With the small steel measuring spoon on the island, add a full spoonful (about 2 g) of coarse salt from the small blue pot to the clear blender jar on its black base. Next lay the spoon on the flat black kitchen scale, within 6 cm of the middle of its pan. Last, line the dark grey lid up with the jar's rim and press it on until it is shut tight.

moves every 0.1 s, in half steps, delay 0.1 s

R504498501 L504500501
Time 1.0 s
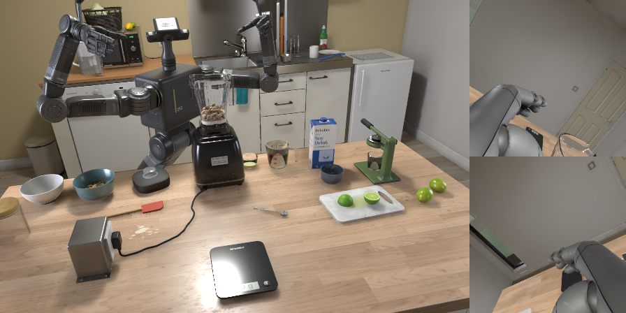C527 R395541560596526494494499400096t515488623i521606624m504606625r487607622l472604602e318599572 L506548630430522432435523573096t515512623i521394624m504394625r487393622l472396602e531620699

R513504494504498501500 L505502493499502506500
R526516482513494504500 L510506482500506512500
R542528468521490507500 L514512470499512520500
R553536458526486511500 L519516461498516527500
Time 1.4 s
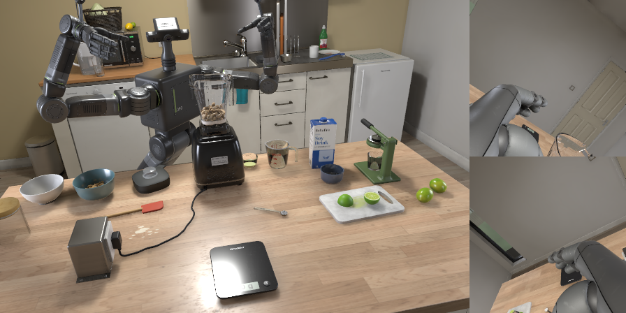C527 R398544558596528499497505400096t515488623i521606624m504606625r487607622l472604602e319599571 L507548628427517434437519575096t515512623i521394624m504394625r487393622l472396602e530622698

R556544454530484510500 L520518455498518531500
R554548456533486507500 L518518453496518533500
R552550456535486503500 L516518453497516535500
R547552459535486501500 L514516458497516535500
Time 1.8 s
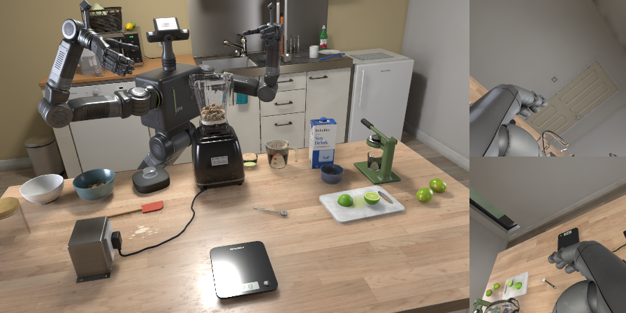C527 R410554548593532517507529404096t515488623i521606624m504606625r487607622l472604602e325600563 L510551618417497444444507583096t515512623i521394624m504394625r487393622l472396602e528629690

R546552465535488501500e517522479 L512516458498516533500
R544552470536490499500e491510507 L512518458499516535500
R539552472536490495500 L511516462497514535500
R535550473535490493500 L513516460497514535500e481528476
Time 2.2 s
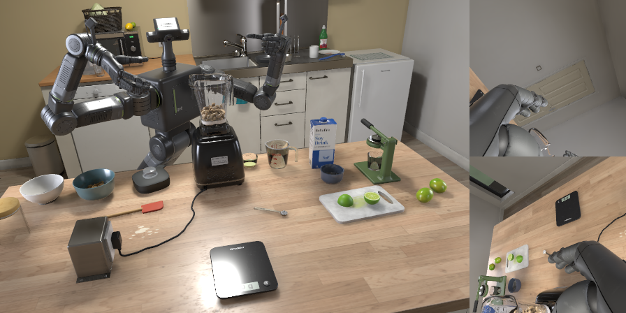C527 R418564542591526532515550415096t515488623i521606624m504606625r487607622l472604602e330605558 L512554610414477454453496588096t515512623i521394624m504394625r487393622l472396602e523637682

R533548473535492491500 L511516460497514535500e489520493
R533548477535494489500 L511518460499514535500e494516503
R533544479535496489500 L513518462499514535500e497514505
R531540479535496487500 L513516464497512535500e496512503
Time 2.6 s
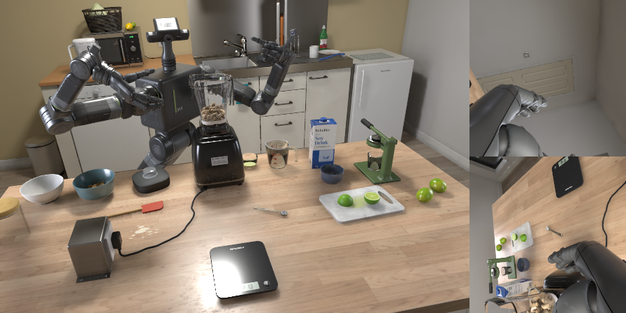C527 R427576535590507544526572435096t515488623i521606624m504606625r487607622l472604602e326606562 L514557600420452465467486594096t515512623i521394624m504394625r487393622l472396602e520642679

R529538480534498485500 L513518464499512536500e494512501
R528534482534500483500 L511518464499512536500e494510497
R528530484534500483500 L511516464499512536500e493508493
R530528484534502483500 L511516464499512536500e485514482
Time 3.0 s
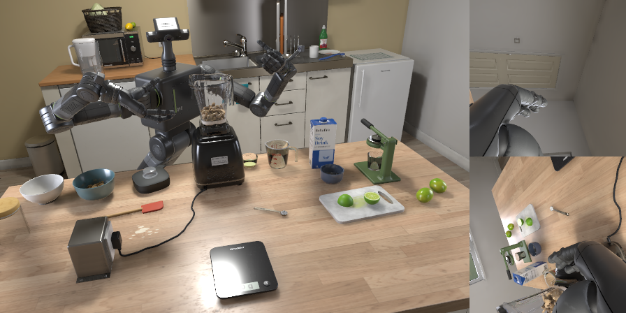C527 R433584531588484544536583457096t515488623i521606624m504606625r487607622l472604602e325607563 L518561592433431473481480596096t515512623i521394624m504394625r487393622l472396602e519644679

R530524484532504481500 L511516466501512534500
R530522484532504481500 L511516466501512534500
R530520482532504481500 L512516468501510536500
R530516482532506481500 L512516468501510536500
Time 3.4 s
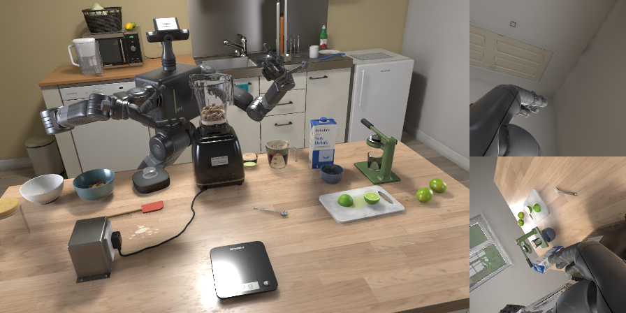C527 R440588526585462536547585477096t515488623i521606624m504606625r487607622l472604602e326608561 L521564584452415478496477597096t515512623i521394624m504394625r487393622l472396602e515648674

R530514482532508483500 L514514468501512536500
R532514481532508483500 L514512470501512536500
R531514479532508483500 L512514470503510536500
R533512479532510483500 L512514470503510536500
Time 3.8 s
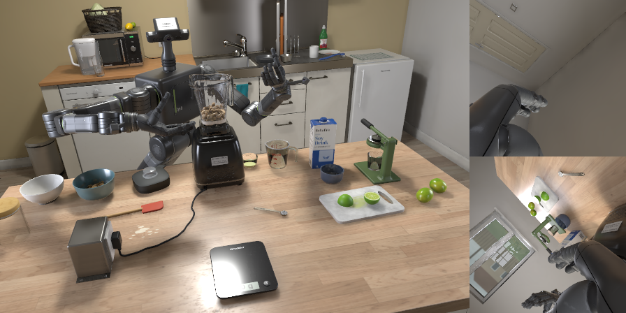C527 R446591520581444519558581495096t515488623i521606624m504606625r487607622l472604602e329610559 L525567576475405480511477597096t515512623i521394624m504394625r487393622l472396602e509651668

R535510479534510485500 L512514470503510536500e486504484
R537510479535510487500 L514514472503510536500e492500489
R539510478533512489500 L514514472505510536500e495496491
R541512478535512489500 L512512472505510538500
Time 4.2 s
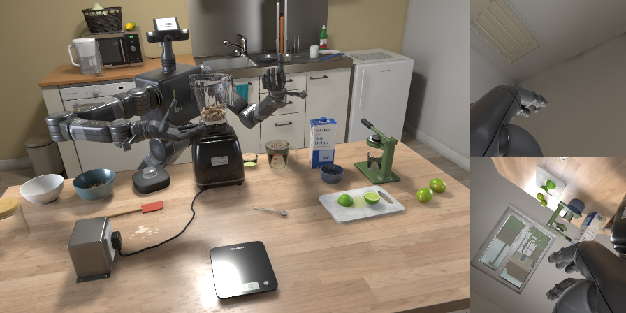C527 R454594514574433497567574510096t515488623i521606624m504606625r487607622l472604602e333611554 L529570569500402479524479595096t515512623i521394624m504394625r487393622l472396602e506653664

R542512480535512491500 L512510472505510536500
R544514480536512495500 L514512472507510535500
R548516481536510497500 L512510472507510535500
R548516481536510499500 L513510474507510535500
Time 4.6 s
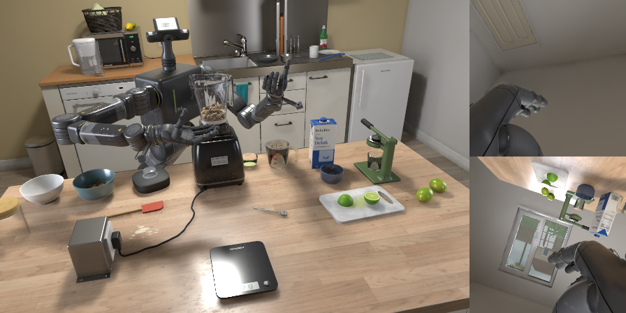C527 R463597508569433473572566523096t515488623i521606624m504606625r487607622l472604602e340612549 L532574561525407473536483592096t515512623i521394624m504394625r487393622l472396602e504652661

R548518483537510503500 L515512476509510535500
R551520487537510505500 L515512478511510535500
R551522491537508507500 L513512478511508535500
R550524493536508511500 L513512480511508535500
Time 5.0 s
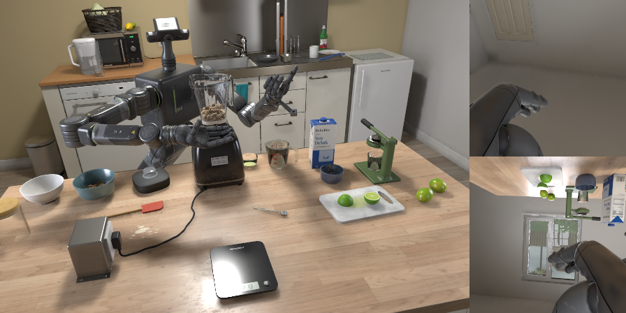C527 R475603503568446451572559535096t515488623i521606624m504606625r487607622l472604602e349613544 L537577555546418465547488588096t515512623i521394624m504394625r487393622l472396602e504649660

R548522493534506513500 L513512480513508535500
R546522498534504515500 L516512482515506534500
R540522500535504517500 L516514486517504534500
R539524503533504520500 L517516490517502534500
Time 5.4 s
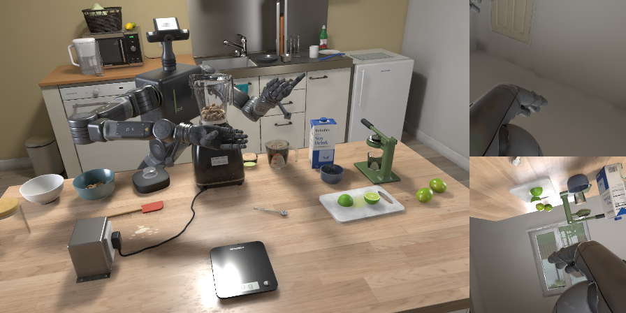C527 R484608500570465438569556546096t515488623i521606624m504606625r487607622l472604602e359608540 L540581550561434456553493585096t515512623i521394624m504394625r487393622l472396602e509643661

R535524503533502520500 L519518491517502534500
R531522504533502518500 L519520493517500534500
R525520507533500520500 L520520497519498534500
R521518507533500520500 L520520501519496534500
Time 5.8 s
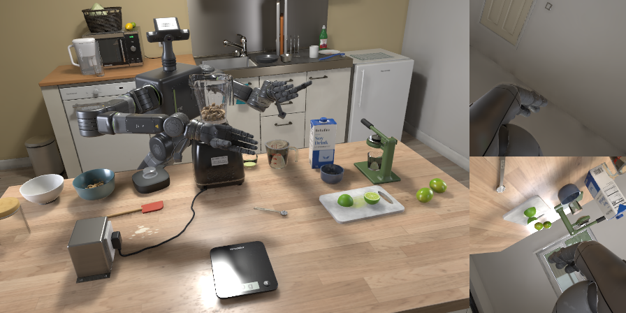C527 R493616500572496430561552560096t515488623i521606624m504606625r487607622l472604602e368602538 L546587547576461448555496584096t515512623i521394624m504394625r487393622l472396602e515633664

R517516508533498520500 L523522505519494532500
R513514506535498517500 L523524509519492532500
R509510505535498517500 L524526511517488532500
R505506505534498515500 L522526511517486532500
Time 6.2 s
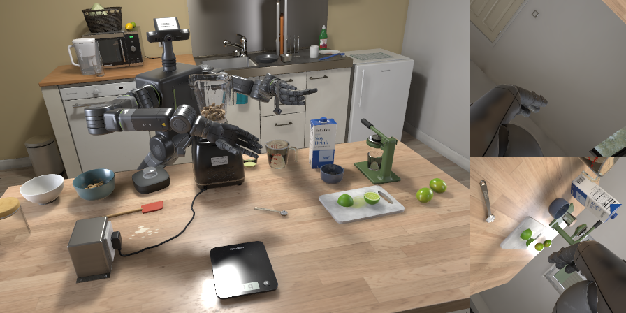C527 R496621500571524434553543573096t515488623i521606624m504606625r487607622l472604602e376600537 L551594547585488449551498586096t515512623i521394624m504394625r487393622l472396602e519623666

R499504504534496513500 L520528511516486530500
R496500503532496512500 L518528514516484530500
R496498503530496510500 L514530510516482530500
R494496503523498507500 L511532507514482528500
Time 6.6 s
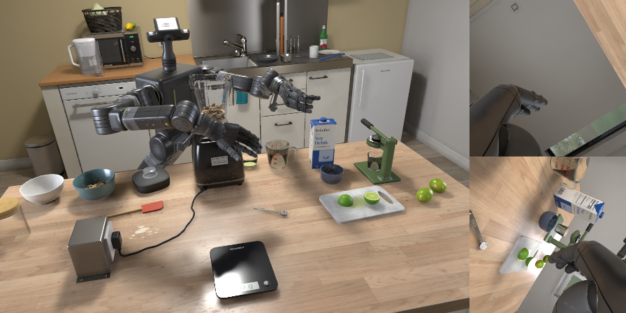C527 R496623501570546445547528584096t515488623i521606624m504606625r487607622l472604602e382600537 L556602550590515460541497591096t515512623i521394624m504394625r487393622l472396602e518618665

R494494503515498504500 L506536503512480529500
L500536500512480531500
L495538495510482531500e473476465
L495540491507482533500e474464469
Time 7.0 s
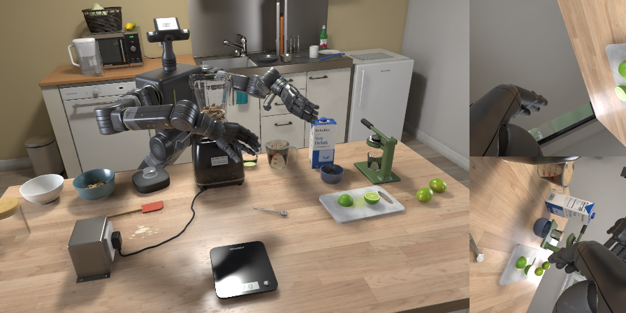C527 R495623501569553451545521587096t515488623i521606624m504606625r487607622l472604602e385600536 L557610550590535474529496595096t515512623i521394624m504394625r487393622l472396602e514615658

L497536490505484534500e472462472
L499534492502488532500e472470472
L497528494500492528500e474480473
L497522496499494524500e477480477
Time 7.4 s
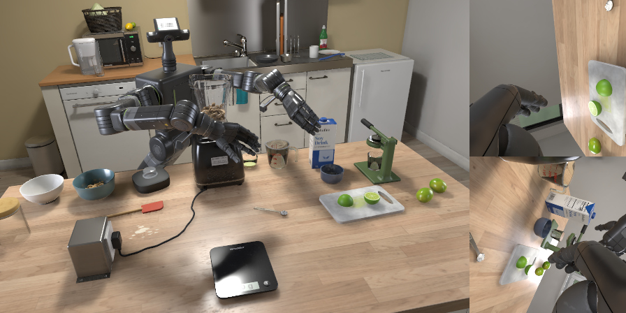C527 R495623501569553451545522587096t515488623i521606624m504606625r487607622l472604602e385600536 L556621548579560487518498598096t515512623i521394624m504394625r487393622l472396602e509608652

L498512498500496516500
L498502502499498506500
L499498504
hold
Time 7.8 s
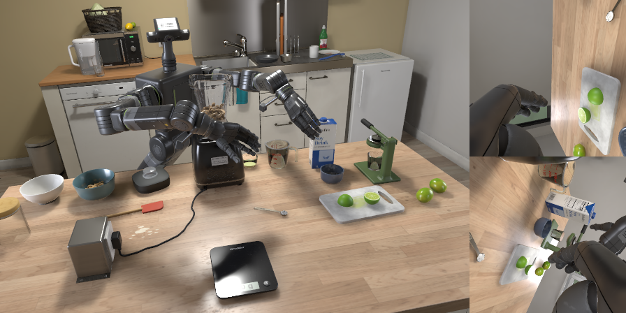C527 R495623501569553451545522587096t515488623i521606624m504606625r487607622l472604602e385600536 L556624547573567488516500599096t515512623i521394624m504394625r487393622l472396602e506605649

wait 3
R499496504 L499496506
L499494508
hold
hold
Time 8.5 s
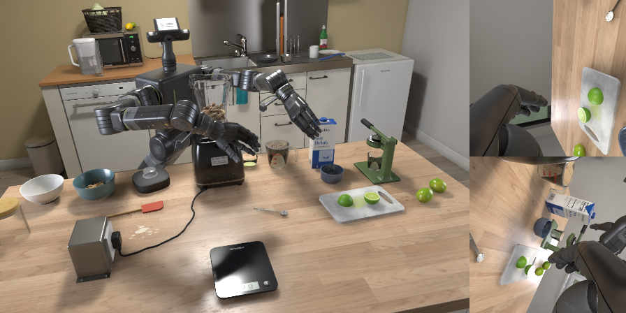C527 R495623501569553451545522587096t515488623i521606624m504606625r487607622l472604602e385600536 L556623547573567488516500599096t515512623i521394624m504394625r487393622l472396602e506606650

hold
R501500504e504514497 L498502502
R501514504e507548493 L498514502e497526490
R500532502e511582490 L500532502e501552490
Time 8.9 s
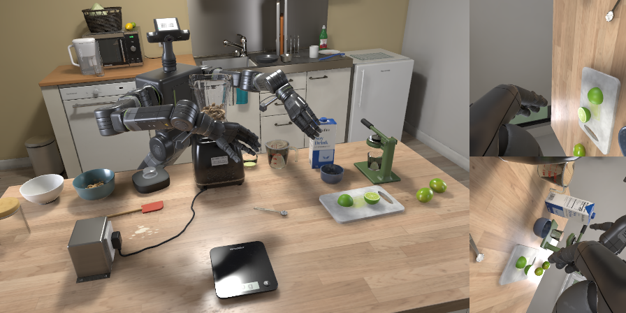C527 R495623502569553451545522587096t515488623i521606624m504606625r487607622l472604602e385601536 L556624547573567488516500599096t515512623i521394624m504394625r487393622l472396602e506606650

R500546500500502502500e515598490 L500548502e505568491
R502550500e513592492 L502550502e507566493
R501540504500500500500e511576494 L501540504500500500500e507556493
R499528506e509560495 L499532506e507548493
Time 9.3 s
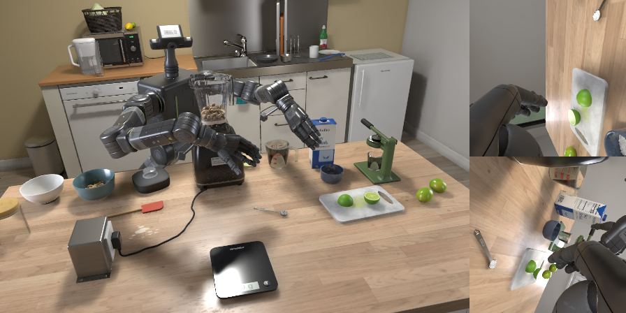C527 R496633501568554450546522586096t515488623i521606624m504606625r487607622l472604602e387620535 L556633547573567488516500599096t515512623i521394624m504394625r487393622l472396602e508619649

R499524504e509556495 L499528506500500500500e507544493
R500528502e511558494 L499528504e507546493
R500534502e513564494 L500534502e509552491
R501534504e513568494 L500534502e511554490
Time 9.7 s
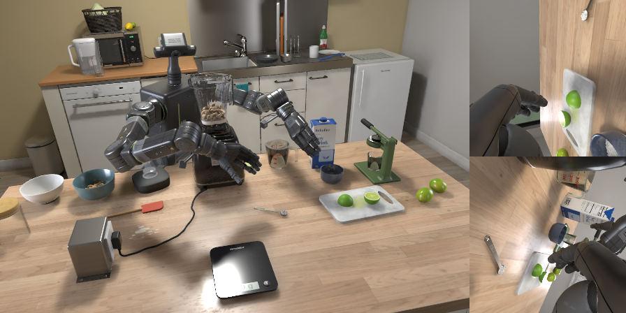C527 R495642501568554451545522586096t515488623i521606624m504606625r487607622l472604602e389633533 L556642547573568488516500599096t515512623i521394624m504394625r487393622l472396602e510630648

R499534504e515572494 L499534504e511560490
R499524504e519572493 L497524506e511558488
R499510506500500498500e523562495 L497510506500500498500e506544487
R497498505e518540500 L497494505e501520490
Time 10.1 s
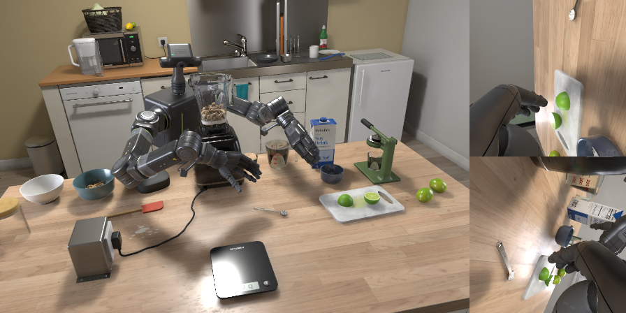C527 R495649501568554451545521587096t515488623i521606624m504606625r487607622l472604602e392648532 L556649547573568489516500599096t515512623i521394624m504394625r487393622l472396602e513643647

R497490505
hold
L499502504
hold
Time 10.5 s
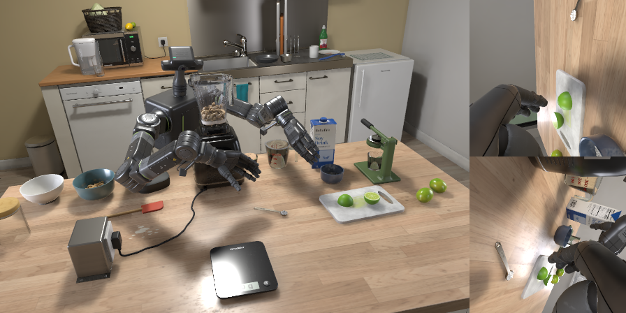C527 R495648502569553451546521586096t515488623i521606624m504606625r487607622l472604602e394653532 L556648547573567488516500599096t515512623i521394624m504394625r487393622l472396602e514646646

hold
Re488482498
Re477468497
Re477464497
